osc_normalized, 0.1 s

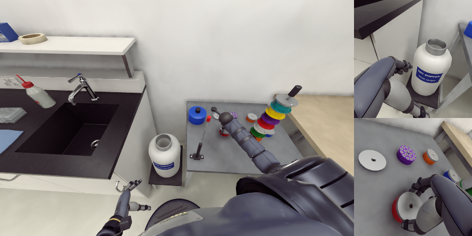R 444 -509 478, 2 -1 -100, 20 -98 1, 59, tips 13 8 124, 25 81 125, 5 82 125, -10 43 56, -22 42 51. L 260 82 509, 12 -63 -77, -98 -18 0, 96, tips 15 12 123, 21 -106 124, 4 -106 125, -13 -107 122, -28 -104 102. Base. Head -21 49. Camera 120 -25 1136, 62 -24 -75, -36 -93 0

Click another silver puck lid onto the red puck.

[-0.001, -0.001, 0.020, 0.000, 0.000, 0.000, -0.27, 0.000, -0.009, 0.000, 0.001, 0.008, 0.000, 0.000, 0.014, 0.001, 0.000, 0.000, 0.000, 0.000, 0.000, 0.000, 0.000, 0.000, 0.000, 0.000, 0.000, 0.000, -1.00, 0.000, 0.000, 0.000, 0.000, 0.000, 0.000, 0.000, 0.000, 0.000, 0.000, 0.000, 0.000, 0.000, 0.000, 0.000, 0.000, 0.000, 0.000, 0.000, 0.000]
